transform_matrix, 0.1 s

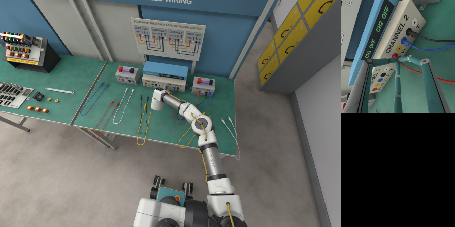R 841 191 50, 84 0 -54, -54 -1 -84, 3, tips 0 -7 197, 8 3 198, -8 3 198. Base. Camera 128 12 985, 47 9 -88, 20 -98 0
matrix: 0.003 -0.544 0.839 0.841 -1.000 -0.007 -0.001 0.191 0.006 -0.839 -0.544 0.050; gripper: 0.003; thumb: 0.000 -0.007 0.197; index: 0.008 0.003 0.198; middle: -0.008 0.003 0.198
base: 0.000 0.000 0.000

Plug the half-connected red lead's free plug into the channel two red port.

matrix: 0.003 -0.544 0.839 0.838 -1.000 -0.006 -0.001 0.191 0.006 -0.839 -0.544 0.051; gripper: 0.018; thumb: 0.000 -0.015 0.199; index: 0.014 0.008 0.199; middle: -0.014 0.008 0.199
